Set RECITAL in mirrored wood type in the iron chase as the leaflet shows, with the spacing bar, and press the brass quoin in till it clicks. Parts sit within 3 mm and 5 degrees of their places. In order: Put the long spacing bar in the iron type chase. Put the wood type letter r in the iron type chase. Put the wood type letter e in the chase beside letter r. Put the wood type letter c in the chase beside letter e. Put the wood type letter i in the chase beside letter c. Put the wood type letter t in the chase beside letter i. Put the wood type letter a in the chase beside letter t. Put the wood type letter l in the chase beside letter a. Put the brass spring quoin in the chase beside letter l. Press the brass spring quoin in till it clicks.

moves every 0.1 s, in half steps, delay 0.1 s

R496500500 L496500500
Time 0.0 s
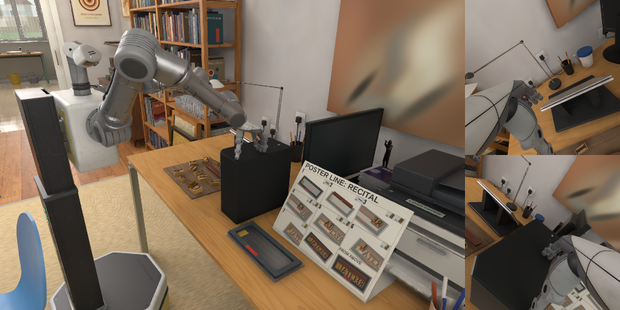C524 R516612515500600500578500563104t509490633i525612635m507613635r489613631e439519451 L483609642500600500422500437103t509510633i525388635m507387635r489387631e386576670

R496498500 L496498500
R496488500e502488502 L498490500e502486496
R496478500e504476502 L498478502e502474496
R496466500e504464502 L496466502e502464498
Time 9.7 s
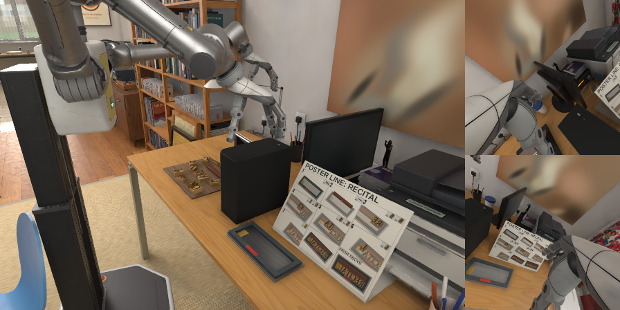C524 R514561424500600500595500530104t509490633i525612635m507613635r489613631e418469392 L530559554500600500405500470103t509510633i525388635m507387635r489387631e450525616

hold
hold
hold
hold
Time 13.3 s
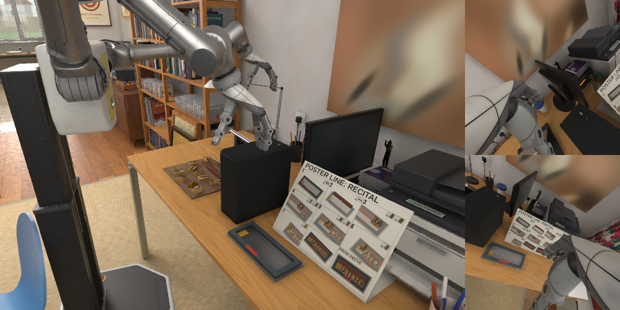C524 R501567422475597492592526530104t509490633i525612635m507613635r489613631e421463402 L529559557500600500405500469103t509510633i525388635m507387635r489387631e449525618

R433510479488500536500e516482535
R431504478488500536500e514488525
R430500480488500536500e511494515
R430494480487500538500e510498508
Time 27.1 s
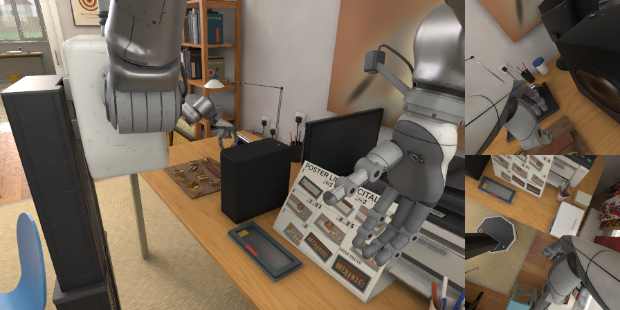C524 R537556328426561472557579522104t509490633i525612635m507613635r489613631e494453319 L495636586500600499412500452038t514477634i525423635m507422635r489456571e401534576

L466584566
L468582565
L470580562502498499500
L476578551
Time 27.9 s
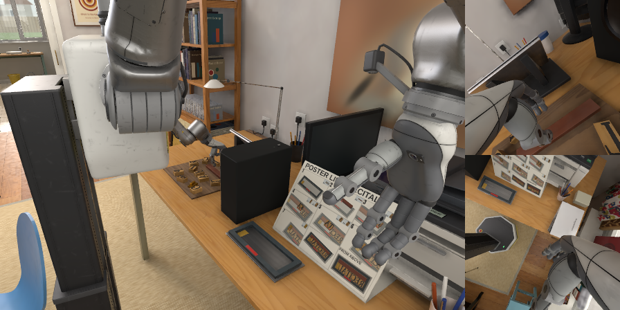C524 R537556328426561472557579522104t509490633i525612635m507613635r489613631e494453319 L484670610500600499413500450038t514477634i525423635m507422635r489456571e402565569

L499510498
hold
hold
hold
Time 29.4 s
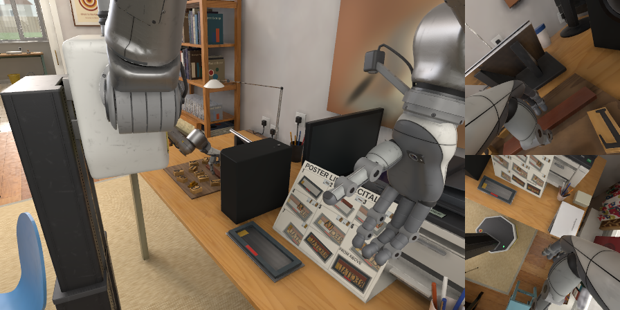C524 R537556328426561472557579522104t509490633i525612635m507613635r489613631e494453319 L482680609500600500413500450038t514477634i525423635m507422635r489456571e403574565

hold
hold
hold
L497502499t500497500i500503500m500503500
Lt501496500i500505500m500504500
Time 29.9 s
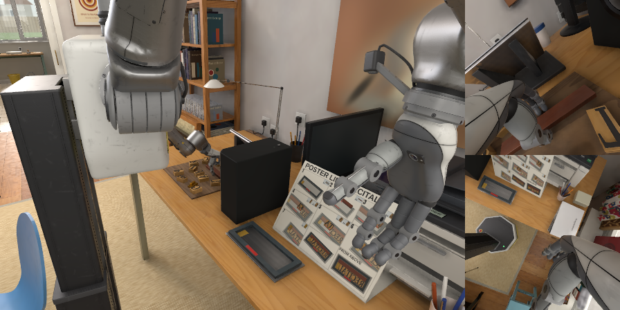C524 R537556328426561472557579522104t509490633i525612635m507613635r489613631e494453319 L482681609500600500414500450037t514476634i525423635m507422635r489456571e403575564

L500502500i500505500m500504500
Lt501497500i500505500m500504500
Lt500497500i500505500m500504500
Lt500500501i500501500m500504500
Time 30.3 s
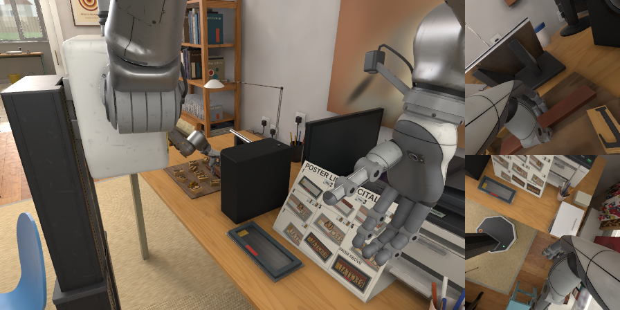C524 R537556328426561472557579522104t509490633i525612635m507613635r489613631e494453319 L482681609500600500414500450028t515473634i526428636m507427635r489456571e403575564

Lt500502500m500505500
L497498499t500496499i500503499m500501499
L497484499t501489498i499506499m500502499r500500497
L498464497t501485496i499507498m500503498
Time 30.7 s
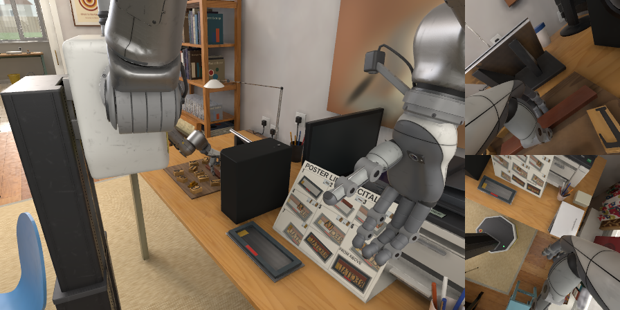C524 R537556328426561472557579522104t509490633i525612635m507613635r489613631e494453319 L482680609500600500414500450027t515472634i526430635m507429635r489456570e403573565

L494444487t501487497r500500497
L487434475500504500500t501487497i499509498m500506498r500500497
L474442452500510500500t501488497r500500497
L462460429498516501500t501488497r500500497
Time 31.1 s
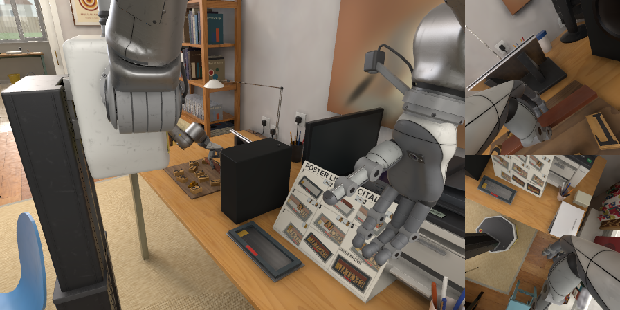C524 R537556328426561472557579522104t509490633i525612635m507613635r489613631e494453319 L479667603500600501412500452025t515471634i526430636m507429635r489456566e395561568

L454478413498518501500t501487497i499508498r500499497
L451490405500518500500t501487497r500499497e441474485
L453498400499518498500t501487497r500499497e446484482
L457498399499518498500t501487497e450486482
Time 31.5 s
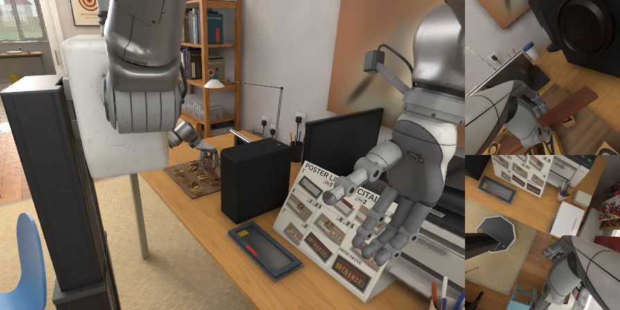C524 R536556328426561472557579522104t509490633i525612635m507613635r489613631e495453319 L470664584500600501407500464025t515472634i526430636m507430635r489455562e382556565

L462498396498516501500t501487497r500499498e455490481
L468498395498512501500t501487497e462494481
L476500392500508500500t501487497r500498499e470500483
L482500390t501487497e479506485
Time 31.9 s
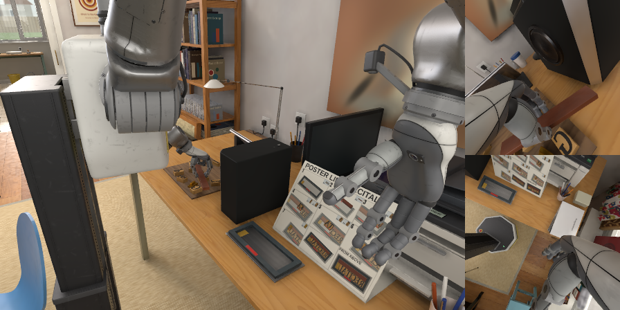C524 R537556328426561472557579522104t509490633i525612635m507613635r489613631e495453319 L464663565500600501404500472025t515472634i526430636m507430635r489454560e375556562

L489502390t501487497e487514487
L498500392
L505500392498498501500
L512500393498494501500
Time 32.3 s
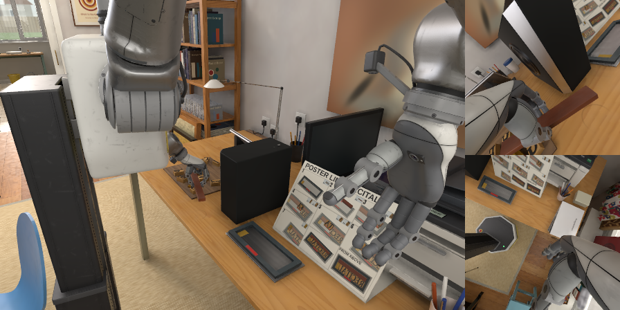C524 R537556328426561472557579522104t509490633i525612635m507613635r489613631e495453319 L462663539500600501404500472025t515472634i526430636m507430635r489453560e371563557

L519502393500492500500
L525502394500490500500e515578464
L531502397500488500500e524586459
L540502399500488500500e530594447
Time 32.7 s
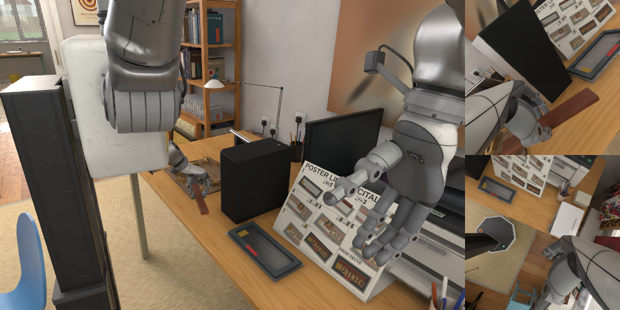C524 R537556328426561472557579522104t509490633i525612635m507613635r489613631e495453319 L468663516500600502406500465010t517462632i525436634m507434633r489453560e374580548

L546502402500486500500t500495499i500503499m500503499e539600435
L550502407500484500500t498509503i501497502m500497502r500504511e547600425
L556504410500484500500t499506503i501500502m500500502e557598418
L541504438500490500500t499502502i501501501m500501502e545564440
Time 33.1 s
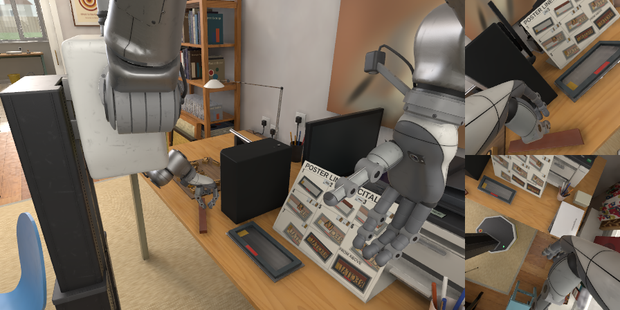C524 R537556328426561472557579522104t509490633i525612635m507613635r489613631e495453319 L479663496500600502411500454014t516465634i526436636m507434635r489457569e383602532

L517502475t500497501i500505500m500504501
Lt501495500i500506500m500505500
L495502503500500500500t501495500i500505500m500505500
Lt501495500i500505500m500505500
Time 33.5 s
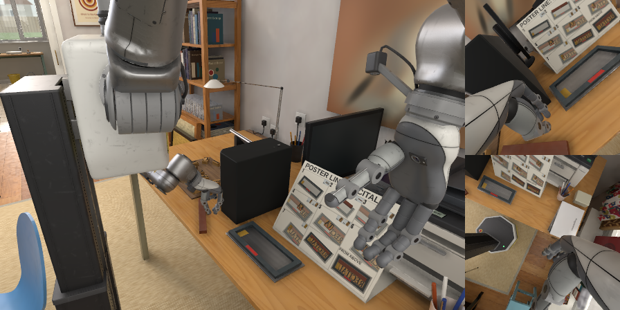C524 R537556327426561472557579522104t509490633i525612635m507613635r489613631e495453319 L481663493499600502412500453004t517461634i526442636m507439635r489457571e386605529

Lt501496500m500505500
Lt501496500m500504499
L493504507500506500500t499504500i500491501m500495500
L481506519500514500500t499508500i501490501m500491500
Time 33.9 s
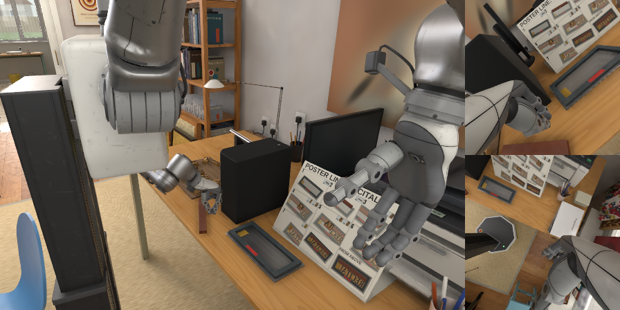C524 R537556327426561472557579522104t509490633i525612635m507613635r489613631e495453319 L481663493499600502411500454000t517457634i526443636m507443635r489457571e385604530

L465508534499522498500t498511500i499490499m500488500
L449512549497528499500t498511500i499489499m500489500
L447512565497532499500t498511500i499488499m500489500e466402584
L456508580497532499500t499509500i500489500m500491500e478392588
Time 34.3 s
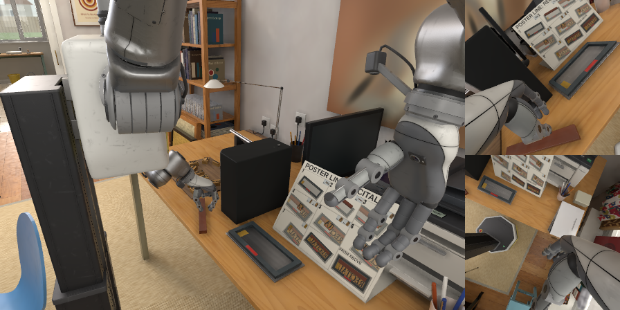C524 R537556328426561472557579522104t509490633i525612635m507613635r489613631e495453319 L472665503500600502404500472026t515471634i525428636m507428635r489457571e379589543

L472512582497528499500m500494500e490406570
L486526568497520499500e500440545
L496534545497514499500
L497534521
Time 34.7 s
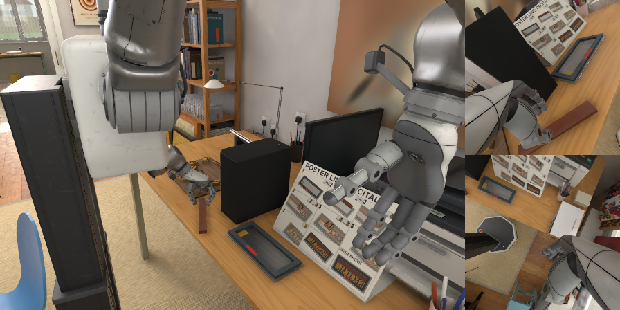C524 R537556328426561472557579522104t509490633i525612635m507613635r489613631e495453319 L469668516500600500401500487037t514476634i525422636m507422635r489457571e378577552

L499524506
L497512499
L499504498
hold
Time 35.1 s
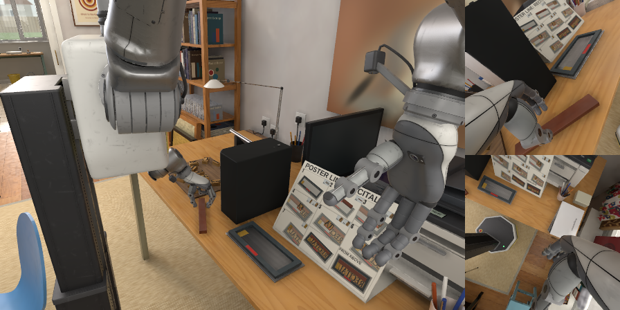C524 R537556328426561472557579522104t509490633i525612635m507613635r489613631e495453319 L468672518500600500401500489038t514476634i525422636m507422635r489457571e378578552

hold
L498502501
hold
hold
hold
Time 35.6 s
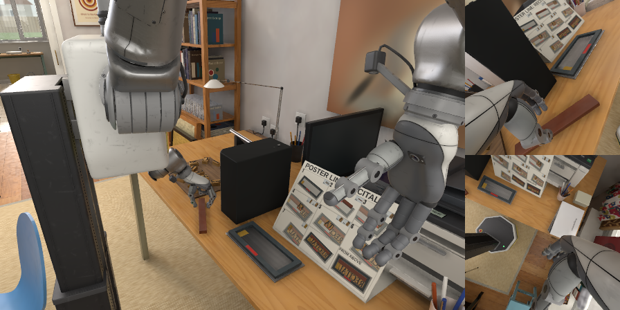C524 R537556328426561472557579522104t509490633i525612635m507613635r489613631e495453319 L469672518500600500401500489038t514476634i525422636m507422635r489457571e378578552

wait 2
L498504501
hold
L496502500
hold
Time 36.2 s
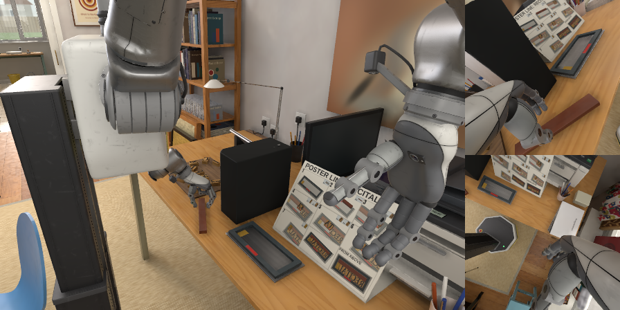C524 R537556328426561472557579522104t509490633i525612635m507613635r489613631e495453319 L469673518500600500401500489038t514476634i525422636m507422635r489457571e378578552

hold
L499516498
L499528498
L499534498
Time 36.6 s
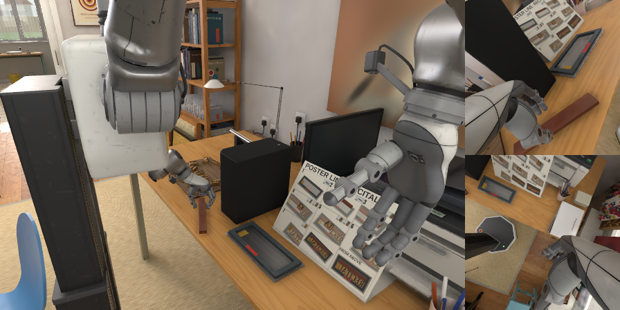C524 R537556328426561472557579522104t509490633i525612635m507613635r489613631e495453319 L468675518500600500401500489038t514476634i525422636m507422635r489457571e378580551

L499536498
L499534498
L497528499
L497518499
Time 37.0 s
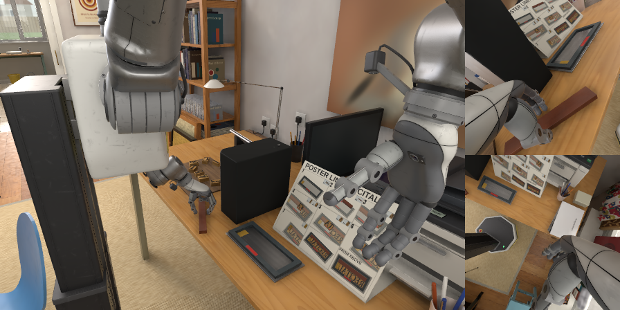C524 R537556328426561472557579522104t509490633i525612635m507613635r489613631e495453319 L468682518500600500401500489038t514476634i525422636m507422635r489457571e378585547

hold
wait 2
L498502501t501495500i500504500m500503500
L498504501t501494500i500506500m500505500
Lt501494500i500506500
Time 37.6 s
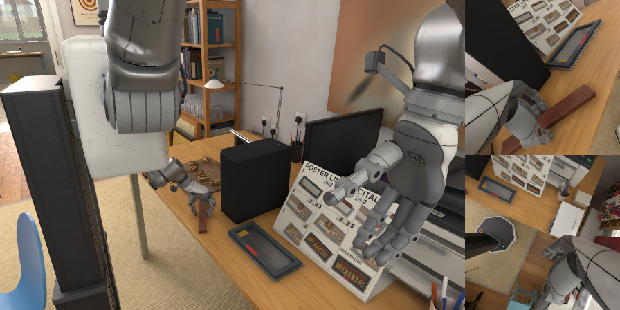C524 R537556328426561472557579522104t509490633i525612635m507613635r489613631e495453319 L468683517500600500401500489036t514475634i525423636m507423635r489457571e378585547

Lt501495500i500506500m500505500
Lt500500499i500501500m500505500
Lt500498499i500502499m500500499
Lt501492498i500504499m500501499r500500499
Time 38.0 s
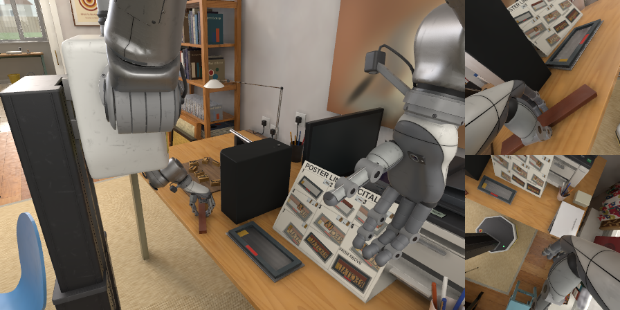C524 R537556328426561472557579522104t509490633i525612635m507613635r489613631e495453319 L468683518500600500401500489028t515472634i526428636m507428636r489457571e378585546

L500498500t501487497i499506498m500503498r500500497
L500482500t501486496i499507498m500505498
L497462499t501487497m500506498r500500497e503468527
L498442497t501488497r500500497e503456534
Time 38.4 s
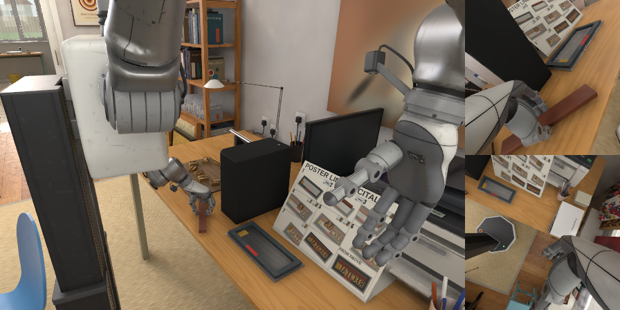C524 R537556328426561472557579522104t509490633i525612635m507613635r489613631e495453319 L468680518500600500401500489025t515469634i526428635m507427635r489457568e378583549

L502430492502498499500t501488497i499508498r500500497e503456534
L510436467503492501500t501487497r500500497e505484516
L519450440501488502500t501487497r500499497e513522491
L534470419500482500500t501487497r500499497e524564463
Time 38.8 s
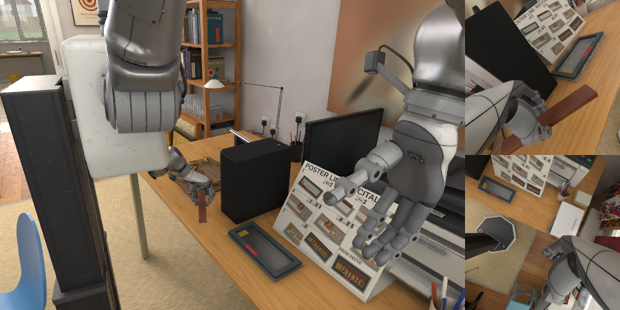C524 R537556328426561472557579522104t509490633i525612635m507613635r489613631e495453319 L470666513500600501401500485025t515470634i526428635m507428635r489457564e379580551

L547488411502478499500t501487497e537596439
L558498409503476501500t501487497r500499498e551610420
L566500413501476502500t501487497e562606411
L569502415501476502500t501487497r500498499e573598406
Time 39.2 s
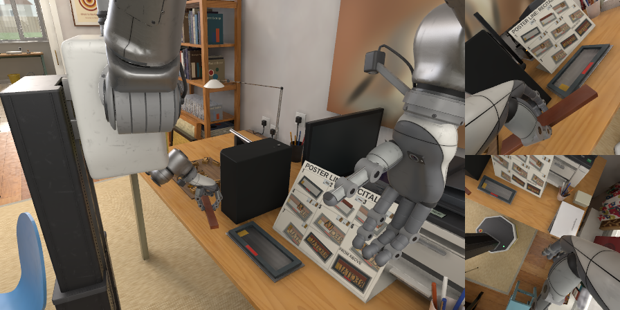C524 R537556328426561472557579522104t509490633i525612635m507613635r489613631e495453319 L479664497500600501404500471025t515470634i526428635m507428635r489456562e385596540

L574502419502476499500t501487497e581586403
L578502424502478499500t501487497e585574403
L581504430500480500500t501487497e592560406
L586504438501482502500t501487497e597546414
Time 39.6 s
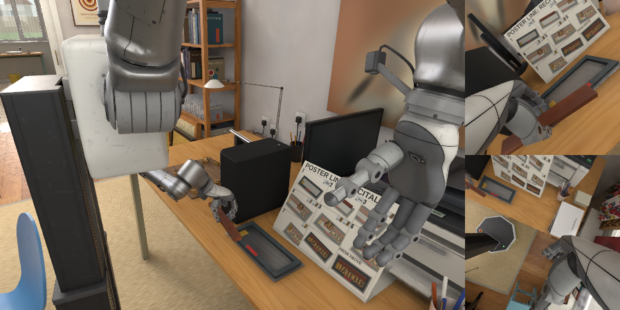C524 R537556328426561472557579522104t509490633i525612635m507613635r489613631e495453319 L497664478499600502412500453025t515470634i526428635m507428635r489454561e406618515

L592504446502486499500t501487497e600532422
L597506462502492499500t501487497e598518442
L596510479500496500500t501487497e595508463
L577528494t501487497e574500482
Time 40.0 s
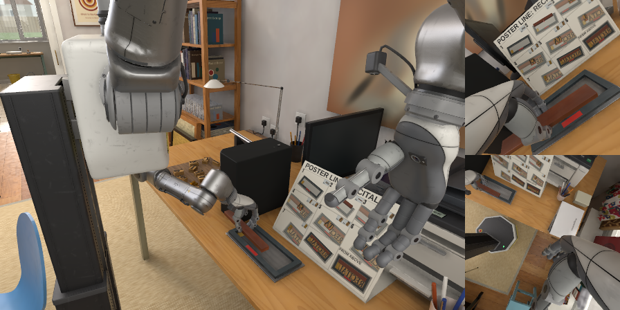C524 R537556327426561472557579522104t509490633i525612635m507613635r489613631e495453319 L518665468498600503416500445025t515470634i526428635m507428635r489454561e427622502

L550546501500502500500t501487497
L525548505t501487497
L505538504t501487497
L497522502t501487497
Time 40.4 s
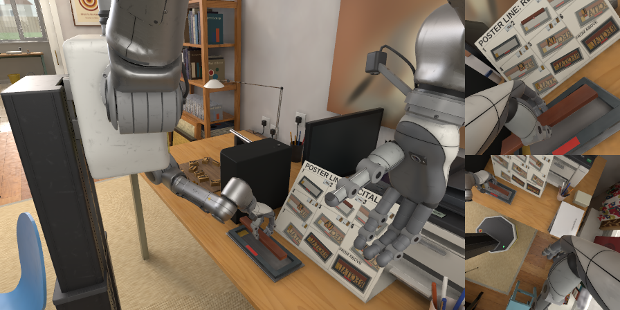C524 R537556328426561472557579522104t509490633i525612635m507613635r489613631e494453319 L528674467497600503416499446025t515470634i526428635m507428635r489454561e433622500

Lt501487497
Lt501487497
Lt501487497
Lt501487497
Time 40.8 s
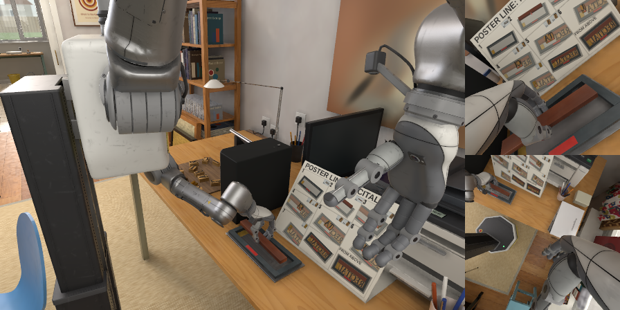C524 R537556327426561472557579522104t509490633i525612635m507613635r489613631e494453319 L527675467497600503416499446025t515470634i526428635m507428635r489454561e433622500

Lt501487497
Lt501487497
Lt501487496
L498502501
L500508500499498498500
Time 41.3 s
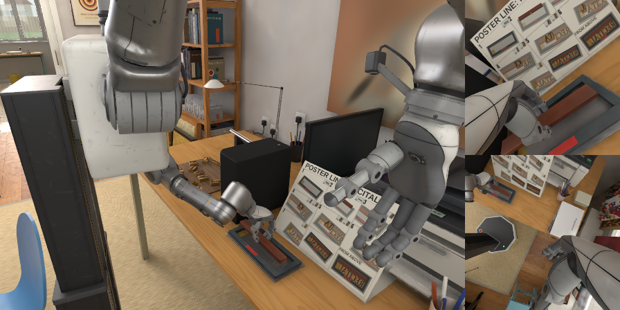C524 R537556327426561472557579522104t509490633i525612635m507613635r489613631e494453319 L527675467497600503416499446025t515470634i526428635m507428635r489454561e433622500

L503514498
L502516496
L501516497
L501512497
